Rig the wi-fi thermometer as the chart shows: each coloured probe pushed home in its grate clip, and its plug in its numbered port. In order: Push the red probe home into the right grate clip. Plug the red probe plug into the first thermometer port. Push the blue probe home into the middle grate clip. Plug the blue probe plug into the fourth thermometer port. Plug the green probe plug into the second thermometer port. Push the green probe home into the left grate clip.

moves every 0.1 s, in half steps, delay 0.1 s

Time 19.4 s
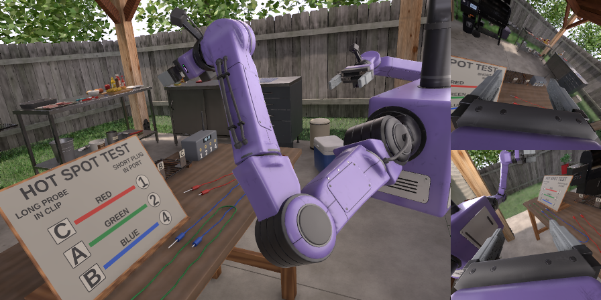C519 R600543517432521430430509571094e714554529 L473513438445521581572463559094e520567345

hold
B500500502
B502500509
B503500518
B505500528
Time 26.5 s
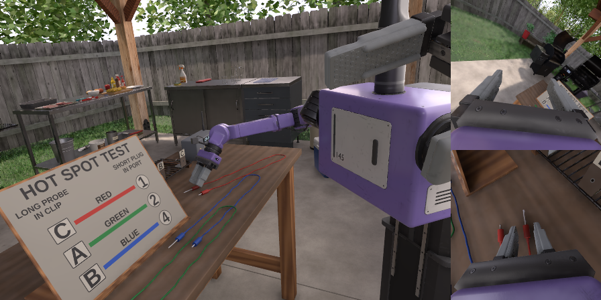C519 R461625519448573456436500577034e573577554 L523513296403521485478463590094e627567298

R502512501
hold
R502506501500500500500
hold
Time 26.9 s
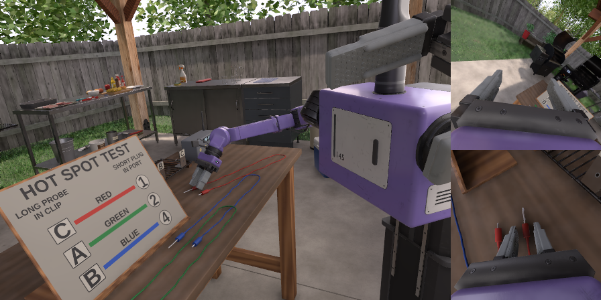C519 R461628519448573456436500577034e573578553 L523513296403521485478463590094e627567298

R502506501500498500466
hold
hold
hold
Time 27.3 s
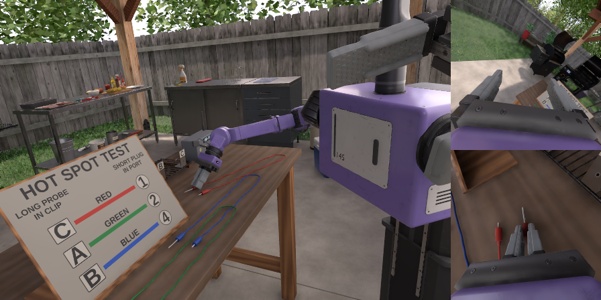C519 R462628519448573455435500576013e573578553 L523513296403521485478463590094e627567298

hold
hold
R497480501501506498500
R498454504501512498500
R498430513502524501500
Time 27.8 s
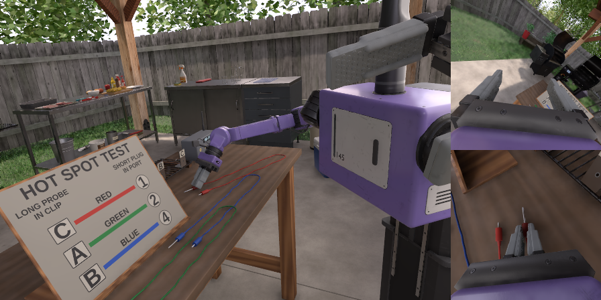C519 R462627519447573456436500577013e573578553 L523513296403521485478463590094e628567298

R501426525500534500500
R504442538500542500500
R503462548500548500500
R503484557501550498500
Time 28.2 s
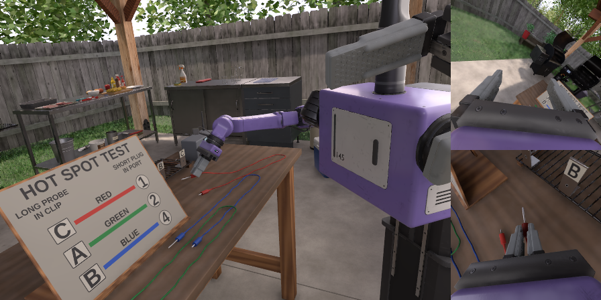C519 R462616523441573465449500586013e577577553 L523513296403521485478463590094e627567298

R505496563501550498500
R506500563500550500500
R508502564502550501500
R509504563502550501500
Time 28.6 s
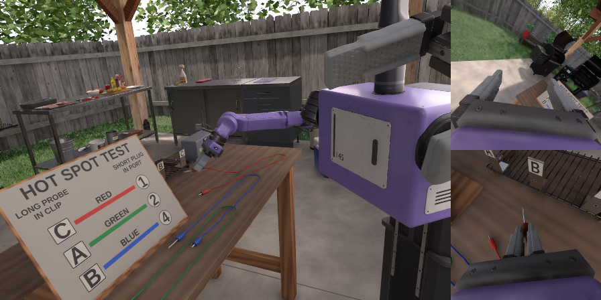C519 R462615533434574483475500597013e582578552 L523513296403521485478463590094e627567298

R508506564501550498500
R511506563501550498500
R511506563501552498500
R508506564500552500500
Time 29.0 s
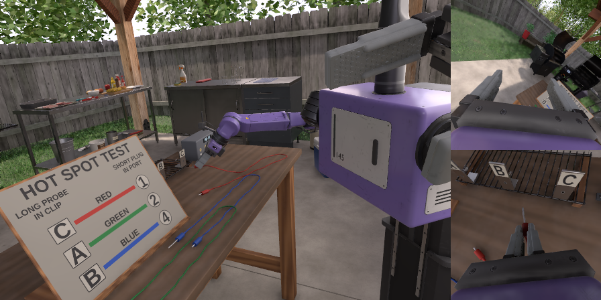C519 R464615543433574502503500600013e584579552 L523513296403521485478463590094e627567298

R506508563500550500500
R497506564500548500500
R488506559503544499500
R476502548503534499500
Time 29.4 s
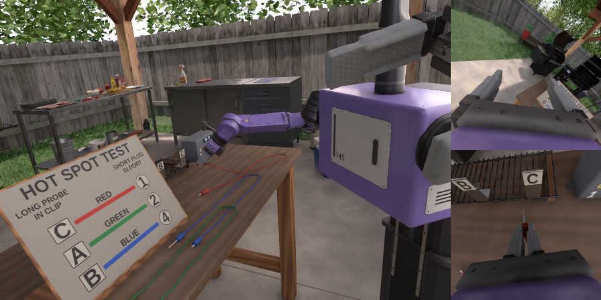C519 R465617555437574523535500594013e583579552 L523513296403521485478463590094e627567298

R469502536503522499500
R474500521
R486500511500504500500
hold
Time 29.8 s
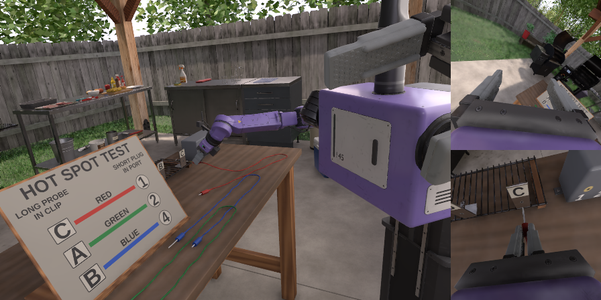C519 R460617561441574532546499589013e576578553 L523513296403521485478463590094e627567298

hold
hold
hold
R492498503
R487498505498502499500
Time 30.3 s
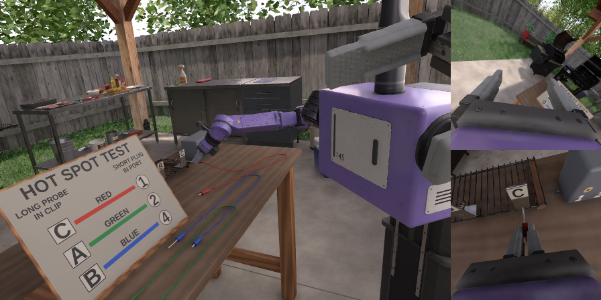C519 R460617561441574532546499589013e576578553 L523513296403521485478463590094e627567298

R483498507
R482498509
R479500512
R472500515
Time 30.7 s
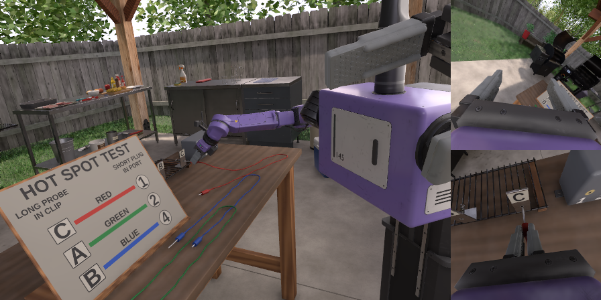C519 R457617562441575532547500588013e573577554 L523513296403521485478463590094e627567298

R466500519
R463500520
R466498519
R466500519501500503500
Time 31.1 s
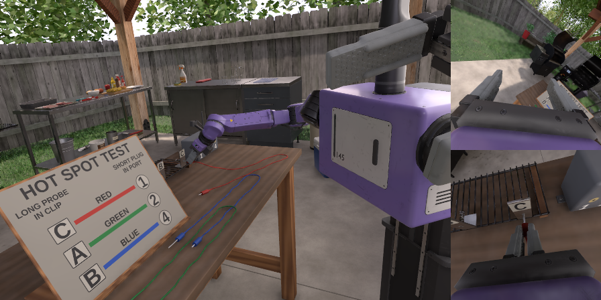C519 R453617564442575531547500588013e568575554 L523513296403521485478463590094e627567298

R465498521
R464498522
R471498517
hold
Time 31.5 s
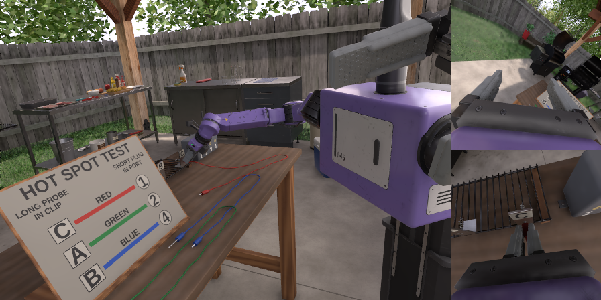C519 R449617566442576531547500588013e564573555 L523513295403521485478463590094e628567298

hold
hold
hold
R494498504501500503500
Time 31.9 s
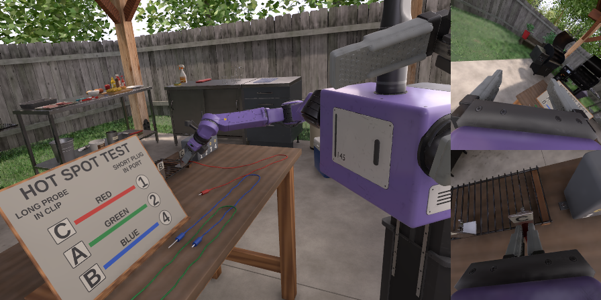C519 R448617566442576530547500588013e563572555 L524513295403521485478463590094e627567298

R499500502500500500522
R500500500
hold
hold
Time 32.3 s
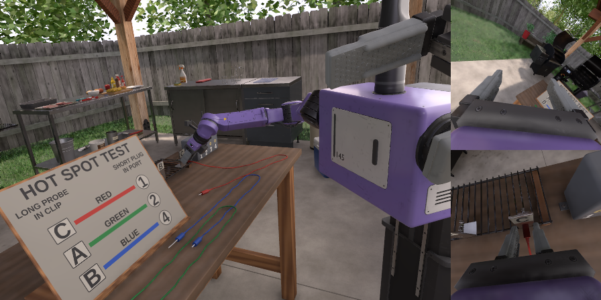C519 R448617567443576530547500588035e563572555 L523513296403521485478463590094e628567298

R505494498
R512478495
R518458487500496500500
R527446464500484500500
